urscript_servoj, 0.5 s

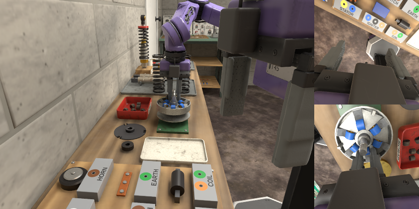R joints 121 52 60 124 -50 -91 20, 407 -174 86, 0 0 -100, 95 -30 0, 18. L joints 155 60 40 106 -23 -114 71, 451 329 241, 0 1 -100, 0 -100 -1, 94. Torso joints 604. Base. Camera 592 517 352, -16 -91 -38, -98 18 -1
servoj([2.1100, 0.9122, 1.0507, 2.1720, -0.8750, -1.5852, 0.3512]) # right
rq_move(207) # right
servoj([2.7108, 1.0503, 0.6994, 1.8470, -0.4064, -1.9973, 1.2351]) # left
rq_move(0) # left
set_torso([0.604])
set_base([0.000, 0.000, 0.0000])

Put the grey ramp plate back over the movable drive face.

servoj([2.2140, 0.9128, 1.0835, 2.1532, -0.7177, -1.6846, 0.3623]) # right
rq_move(206) # right
servoj([2.7116, 1.0508, 0.6991, 1.8474, -0.4060, -1.9980, 1.2354]) # left
set_base([0.000, 0.000, -0.0003])
